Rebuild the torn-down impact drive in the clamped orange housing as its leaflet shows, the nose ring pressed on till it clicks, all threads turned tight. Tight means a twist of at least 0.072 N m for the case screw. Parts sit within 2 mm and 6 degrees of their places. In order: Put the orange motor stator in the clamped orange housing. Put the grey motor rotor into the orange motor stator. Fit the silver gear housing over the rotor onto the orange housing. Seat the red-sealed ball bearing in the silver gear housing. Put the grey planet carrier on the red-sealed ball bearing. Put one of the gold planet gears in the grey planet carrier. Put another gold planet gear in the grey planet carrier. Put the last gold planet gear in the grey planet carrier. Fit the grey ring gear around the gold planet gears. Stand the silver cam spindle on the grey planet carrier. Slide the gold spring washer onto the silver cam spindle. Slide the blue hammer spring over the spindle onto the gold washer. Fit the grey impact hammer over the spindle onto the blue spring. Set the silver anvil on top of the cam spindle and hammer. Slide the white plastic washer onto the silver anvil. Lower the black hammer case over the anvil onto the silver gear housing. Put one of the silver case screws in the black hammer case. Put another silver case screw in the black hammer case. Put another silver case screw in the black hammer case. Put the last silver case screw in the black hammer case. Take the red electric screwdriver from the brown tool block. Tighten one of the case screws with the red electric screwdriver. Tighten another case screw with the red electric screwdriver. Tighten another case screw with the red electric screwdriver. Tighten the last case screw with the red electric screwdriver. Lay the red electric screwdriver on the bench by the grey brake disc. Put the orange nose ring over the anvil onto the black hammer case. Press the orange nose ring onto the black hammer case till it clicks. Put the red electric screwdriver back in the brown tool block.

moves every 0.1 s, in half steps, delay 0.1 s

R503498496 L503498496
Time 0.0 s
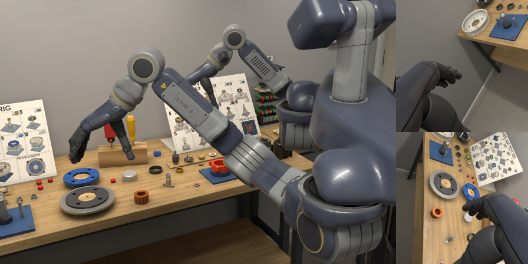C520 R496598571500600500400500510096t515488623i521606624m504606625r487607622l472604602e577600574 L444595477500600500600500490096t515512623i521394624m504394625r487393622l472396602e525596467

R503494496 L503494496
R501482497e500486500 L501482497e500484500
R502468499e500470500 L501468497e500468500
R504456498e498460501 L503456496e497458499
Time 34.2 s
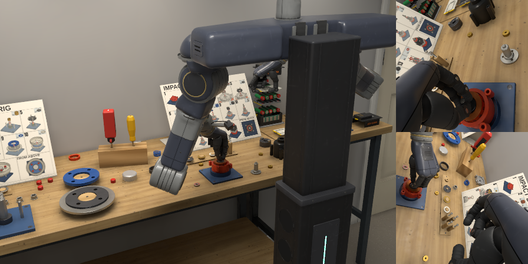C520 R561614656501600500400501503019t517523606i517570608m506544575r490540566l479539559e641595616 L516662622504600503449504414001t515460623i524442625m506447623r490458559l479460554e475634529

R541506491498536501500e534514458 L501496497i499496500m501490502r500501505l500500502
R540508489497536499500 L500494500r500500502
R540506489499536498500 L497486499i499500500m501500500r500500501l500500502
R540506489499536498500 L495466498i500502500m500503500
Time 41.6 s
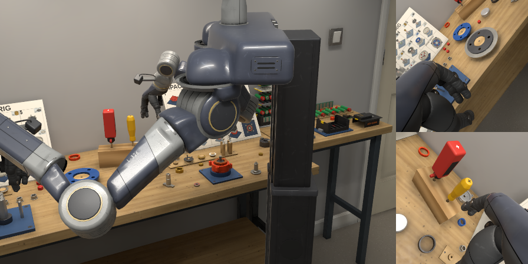C520 R455625628503600496443504582096t515488623i523605624m506606626r490540566l479539559e536613617 L391613482500600500505500400017t515469624i524438626m507437626r490460566l479461559e447598423

R489498526t500510502i500494501m500495500
R478498555i500489501m500489500
R467500577t500508501i500494500
R462500589t500504500i500496500m500496500e477470533
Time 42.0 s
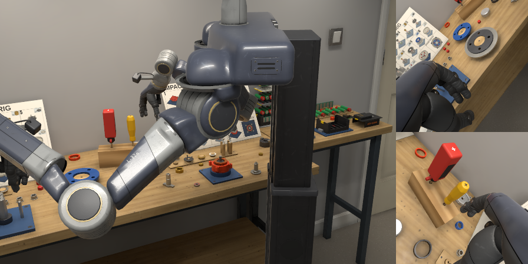C520 R453625634503600496443505582089t515495624i523598626m506600626r490540566l479539559e534612619 L390613482500600500505500400017t515469624i524438626m507437626r490460566l479461559e447598423

R461498595500502500500t500505501m500499500r500500499
R460496597t501520501i500490501m500491500r500500497l500501498
R459498596t500507501i500497501m500496500r500500499l500501500
R459498596t501517499i500491500m500491499r500501498l500501498e460466531
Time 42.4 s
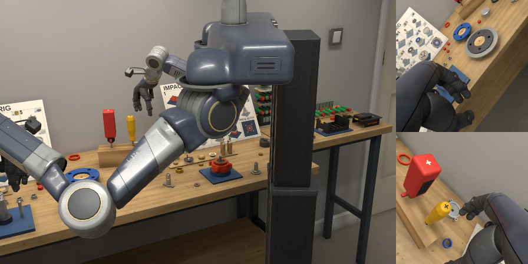C520 R444625655503600495443506582073t515505626i523592626m506593626r490540565l479539559e528606626 L390613482500600500505500400017t515469624i524438626m507437626r490460566l479461559e447598423

R461498595t500489499i500505499m500504500r500500501l500500501e456460531
R461498595500500500500
R460510593t499486499r500500502
R463526587501502502500
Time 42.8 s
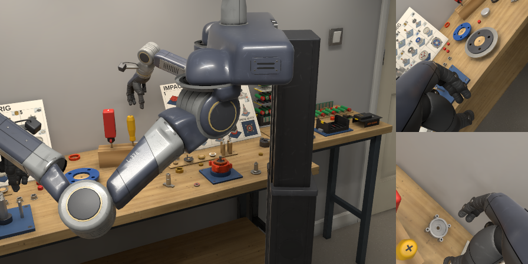C520 R435625676504600494443507582073t515505625i523592626m506592626r490540565l478540559e518597633 L390613482500600500505500400017t515469624i524438626m507437626r490460566l479461559e447598423

R475554562
R485582535e476516490
R496600514e489530483
R501606502e493538479
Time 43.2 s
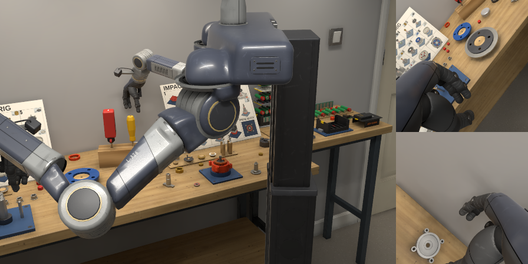C520 R428637691504600494444507583080t515499625i523594625m506594626r490540566l478539559e509596633 L390613482500600500505500400017t515469624i524438626m507437626r490460566l479461559e447598423

R504604498e491538480
R503598496
R501580497
R501558497
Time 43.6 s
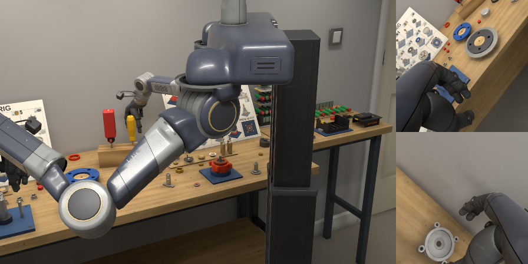C520 R428660691503600494444507583080t515499625i523594625m506594626r490540566l478539559e507604629 L390613482500600500505500400017t515469624i524438626m507437626r490460566l479461559e447598423

R503530496
hold
hold
hold
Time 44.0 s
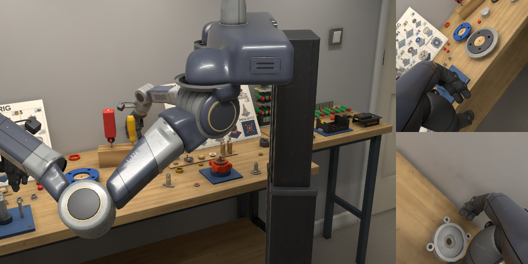C520 R428668691503600495444506583080t515499625i523594625m506594626r490540566l478539559e506607627 L390613482500600500505500400017t515469624i524438626m507437626r490460566l479461559e447598423

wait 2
Lt500501500i500498500m500501499
Lt499510502i499487503m499509493
Lt500525502i498472502m498519476
Lt500535499i494465498m499518460
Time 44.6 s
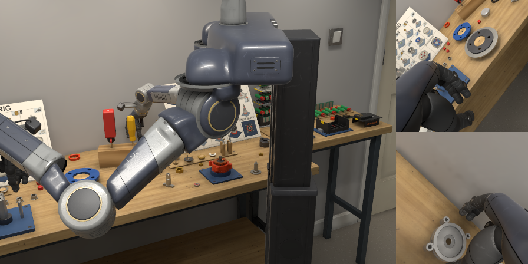C520 R428668691503600495444506583080t515499625i523594625m506594626r490540566l478539559e506607627 L390613482500600500505500400020t515472625i524433627m506440623r490460566l479461559e447598423

R502498499 Lt501532497i495472496m500507463
Li494484496m501501478
Lm501501492
Lm501500495
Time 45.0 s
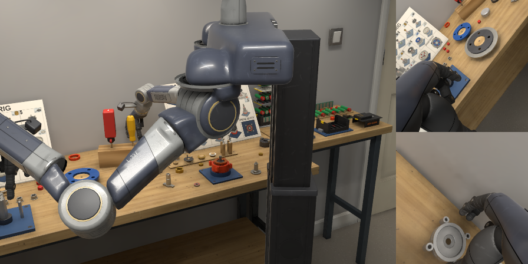C520 R428668691503600495444506583080t515499625i523594625m506594626r490540566l478539559e506607627 L390613482500600500505500400069t515510624i517396624m506456579r490460566l479461559e447598423

hold
R503506496 Lt500487501i500508502m500499498
R504524495 Lt500484500i500512502
R505534497 Lt500485497i500512501
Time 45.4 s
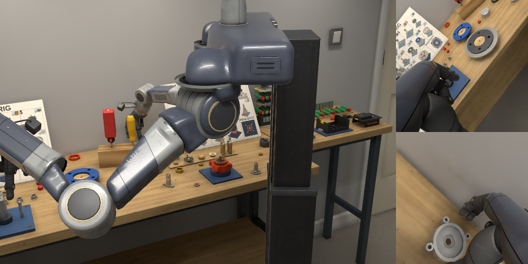C520 R428669691503600495444506583080t515499625i523594625m506594626r490540566l478539559e505607627 L390613482500600500505500400067t515509624i515396624m506457574r490460566l479461559e447598423

R504532498 Lt500489491i500512494
R501522497 Lt501488484i500511489
R501508497 Lt501490486i501512483
Lt500489491i501510488
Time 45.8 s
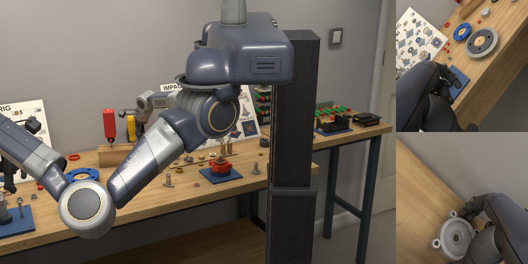C520 R429676691503600495444506583080t515499625i523594625m506594626r490540566l478539559e504609625 L390613482500600500505500400037t516488615i515415620m506457574r490460566l479461559e447598423

R504498498 Lt500492497i501510494
Li500503499
Lt500499500i500504500
hold
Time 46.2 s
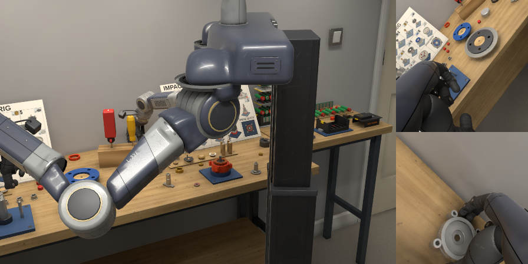C520 R429676691503600495444506583080t515499625i523594625m506594626r490540566l478539559e504609625 L390613482500600500505500400020t517477606i516427608m506457574r490460566l479461559e447598423

Li500501500
Rt500502500i500497500m500497500 Lt500499500i501503499m500500499r500500499l500500499
Rt500504500i500495500m500495500 Lt500501500i500501500m500500499r500501500l500501500
Ri500495500 Lt500499500m500500501r500501500l500500501
Rt500504500i500495500m500495500 Lm500500501r500500501l500500501
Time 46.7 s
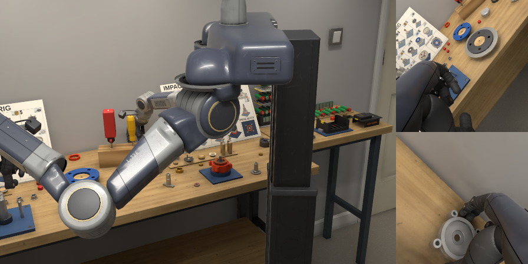C520 R429676691503600495444506583075t515501625i523591625m506591626r490540566l478539559e504609625 L390613482500600500505500400018t517477606i517431607m506457574r490460566l479461559e447598423

Rt500504500i500495500m500495500 Li500499500r500499500
Ri500495500m500495500
Rt500504500i500495500m500495500
Rt500504500i500495500m500495500
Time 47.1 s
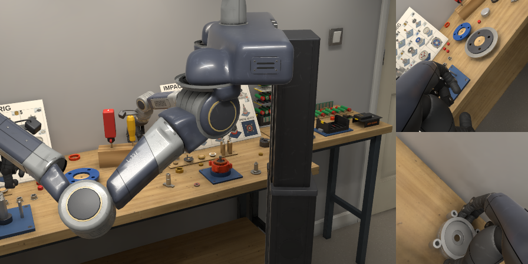C520 R429676691503600495444506583064t515506625i523585625m506585626r490540566l478539559e504609625 L390613482500600500505500400018t517476606i517430608m506457575r490460566l479461560e447598423

Rt500499500i501500500m500499500
Rt500505500i500498500m500498499r500500499
Rt500511500i500496500m500496499r500500497l501500498
Rt501516499i499493499m500493498
R501494497m500493499r500500497l501501497
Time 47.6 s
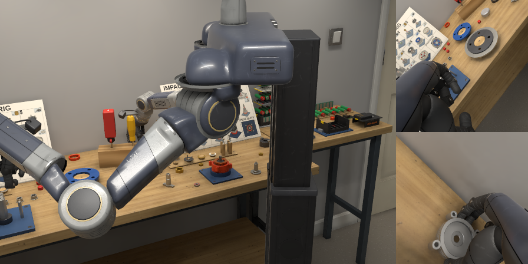C520 R429676691503600495444506583061t515507625i524583625m506583625r490540565l478539559e504609625 L390613482500600500505500400018t517476606i517429608m506457575r490460566l479461560e447598423

R501478497t501515499i499492500m500491499r500500497
R502454499m500492499r500500497l500500498e511486512
R502428499r500500497l500500498e516478516
R503410496r500500497l500500498e514476517
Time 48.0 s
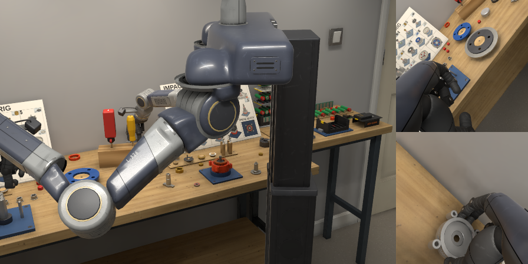C520 R429672691503600495444506583059t515508625i524582626m506582625r490540561l479540556e505608626 L390613482500600500505500400018t517476606i517429608m506457575r490460566l479461560e447598423

R503400496e513472520
R502396499r500501497l500501498e508466523
R501394497e503464521
R501394497e500460521
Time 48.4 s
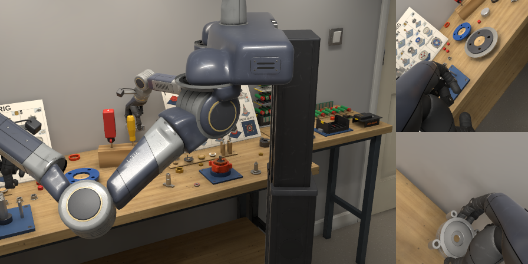C520 R429651691503600495444506583059t515508625i524582626m506582625r490541558l478541553e509602630 L390613482500600500505500400018t517476606i517429608m506457575r490460566l479461560e447598423

R503394494r500501499l500501499e500458521
R508398486e503460519
R521424459e523484508
R535458426r499501499e543512495
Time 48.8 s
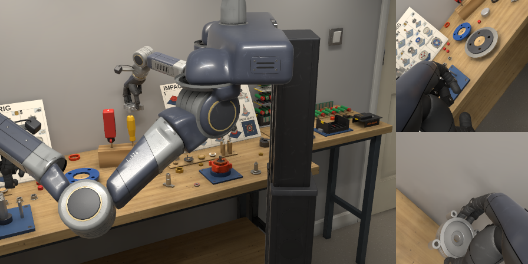C520 R429629690503600495444506583059t515508625i524582626m506582625r490542556l478542551e511594635 L390613482500600500505500400018t517476606i517429608m506457575r490460566l479461560e447598423

R543484408e550528484
R545494404e547534478
R544500402e544534476
R545502400e540534473
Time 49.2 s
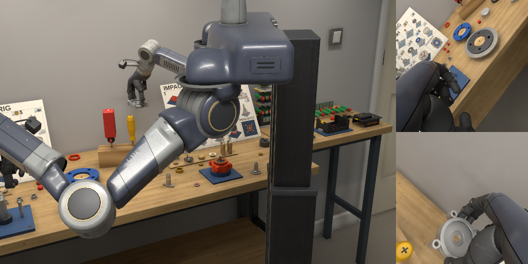C520 R439623670503600496444505583059t515508625i524582626m506582625r490542556l478542551e524600630 L390613482500600500505500400018t517476606i517429608m506457575r490460566l479461560e447598423

R546502401e537532473
R544502402e533530473
R542500402499498498500e527526474
R536500400e518524474
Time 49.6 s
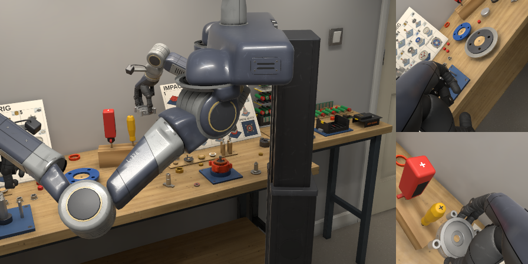C520 R448623648503600496444505583059t515508625i524582626m506582625r490542556l478542551e532607624 L390613482500600500505500400018t517476606i517429608m506457575r490460566l479461560e447598423

R525500397497494499500e507522480
R515500394497490499500e495520487
R503500393499488498500e480518497
R489500394500484500500e462510505
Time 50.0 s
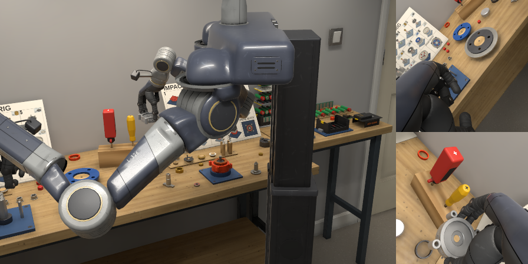C520 R452623629503600496441506580059t515508625i524582626m506582625r490542556l478542551e533611620 L390613482500600500505500400018t517476606i517429608m506457575r490460566l479461560e447598423

R477500396498480501500e445506512
R469500398497478499500e429500516
R467500399499478498500e417476532
R466500400500478500500e410448545
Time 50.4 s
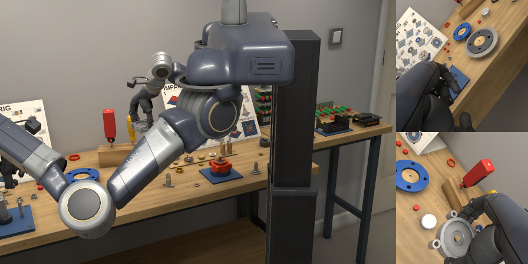C520 R448623606504600496430506571059t515508625i524582626m506582625r490542556l478542551e522612622 L390613482500600500505500400018t517476606i517429608m506457575r490460566l479461560e447598423

R467498402498478501500e399434544
R468498401498478501500e387428530
R468498401498478501500e379426512
R466498400498478501500e376426495
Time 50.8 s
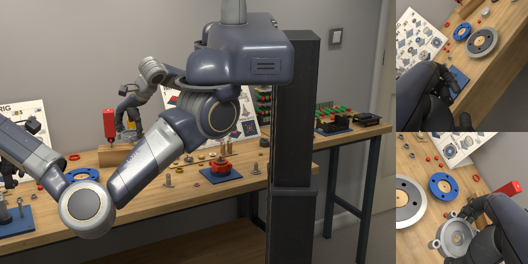C520 R440623584505600497419506559059t515508625i524582626m506582625r490542556l478542551e500599631 L390613482500600500505500400018t517476606i517429608m506457575r490460566l479461560e447598423

R466498400497478499500e377424476
R466498400498480501500e381422463
R468498401500480500500e393448447
R468498401500478500500e410482431
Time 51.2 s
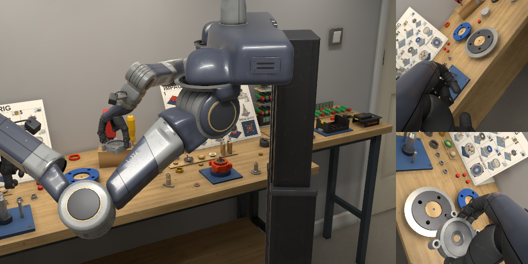C520 R432623563505600497411506545059t515508625i524582626m506582625r490542556l478542551e472582627 L390613482500600500505500400018t517476606i517429608m506457575r490460566l479461560e447598423

R467498399498478501500e424496432
R467498402498478501500e434494429
R468502404498478501500e444498428
R469512407498478501500e455504431
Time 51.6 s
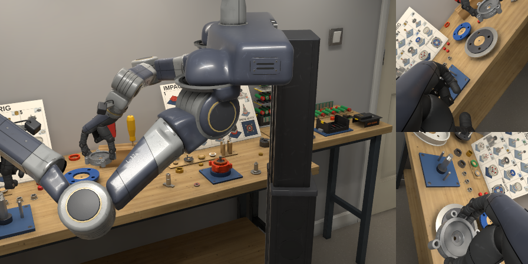C520 R424623541506600498405506529059t515508625i524582626m506582625r490542556l478542551e454578611 L390613482500600500505500400018t517476606i517429608m506457575r490460566l479461560e447598423

R480544435500484500500e476520452
R492574468e495532478
R497576490498498501500
R501560502
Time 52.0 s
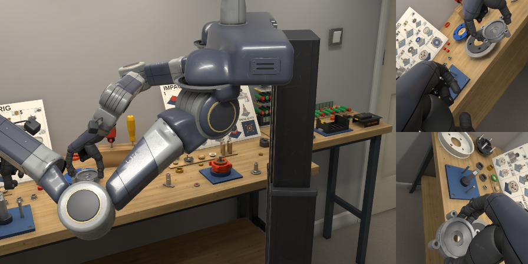C520 R418635526507600499402507518059t515508625i524582626m506582625r490542556l478542551e448584600 L390613481500600500505500400018t517476606i517429608m506457575r490460566l479461560e447598423

R503534505
R504510503
hold
hold
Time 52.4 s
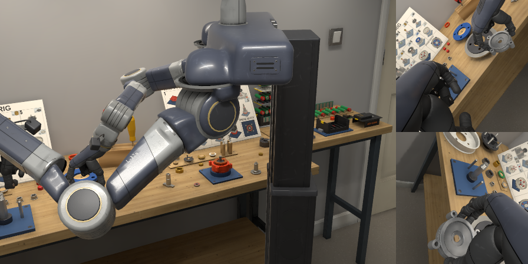C520 R418641526506600499402506518059t515508625i524582626m506582625r490542556l478542551e449586600 L390613482500600500505500400018t517476606i517429608m506457575r490460566l479461560e447598423

B500499498
B498497491
B495494481
B492491470
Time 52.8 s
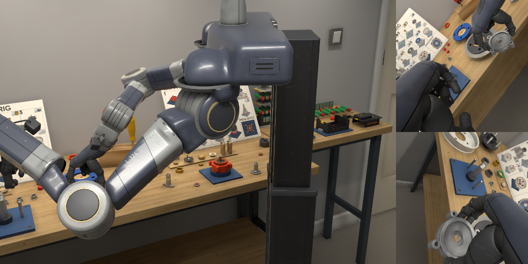C520 R419641527506600499402506519059t515508625i524582626m506582625r490542556l478542551e450586602 L390613483500600500504500400018t517476606i517429608m506457575r490460566l479461560e447598424

B489488461
B487485452
Rt499515499i499492499m501492499r500501500 B485482443
B483480436
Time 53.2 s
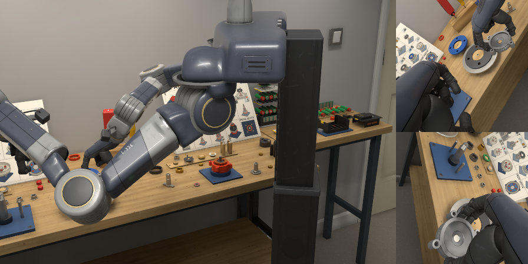C520 R426641544506600498405506530059t515508625i524582626m506582625r490542556l478542551e466586615 L393613504500600500493500400018t517476606i517429608m506457575r490460566l479461560e442598439

B481479431
B480478427
B479477424
Rt502515499 B479477422
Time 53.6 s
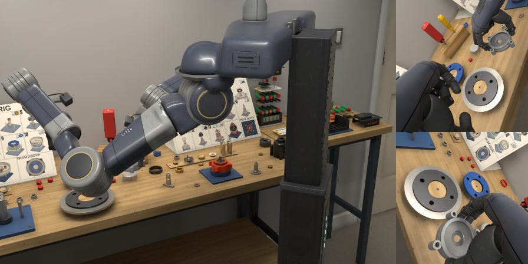C520 R445641573506600497413507550059t514508624i524582625m507583626r490543556l478542551e498586633 L403613540500600500472500404018t517476606i517429608m506457575r490460566l479461560e438598466

B479477422
B479477423
B480477426
B481479431
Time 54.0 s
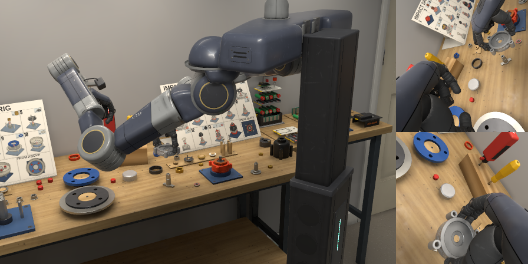C520 R473641600504600495428506569059t515508625i524582625m507582626r490543556l478542551e539586645 L425613578500600500450500414018t517476606i517429608m506457575r490460566l479461560e440598498

B483481437
B485483443
B487485451
B490487460
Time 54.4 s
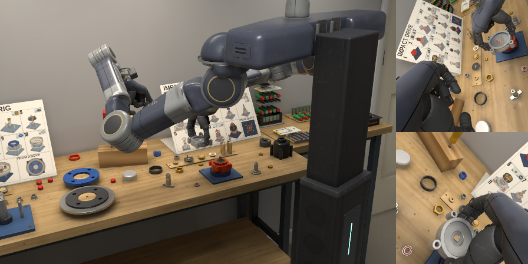C520 R500641617503600494443506582059t515508625i524582625m507582626r490543556l478542551e574586648 L449613605500600500434500425018t517476606i517429608m506457575r490460566l479461560e448598523

B492490470
B495494480
B498497491
hold
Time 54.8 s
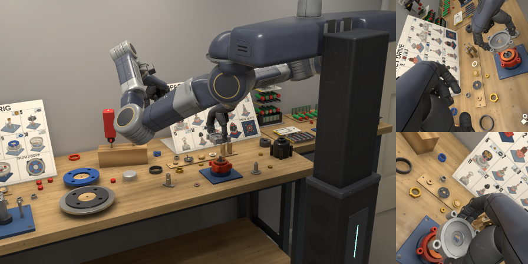C520 R515641623503600494451506587059t515508625i524582625m507582626r490543556l478542551e591586647 L463613616500600500427500432018t517476606i517429608m506457575r490460566l479461560e454598535

hold
hold
hold
hold
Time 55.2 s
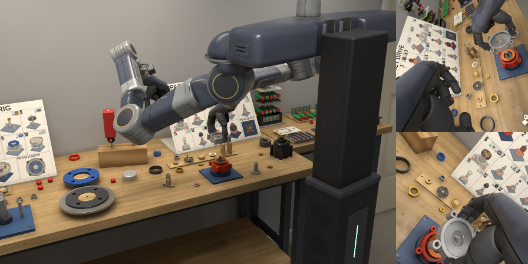C520 R515641623503600494451507587059t515508625i524582625m507582626r490543556l478542551e592586647 L462613616500600500426500432018t517476606i517429608m506457575r490460566l479461560e454598535

R504524500
R504550500
R505558502
R505548502e503516494
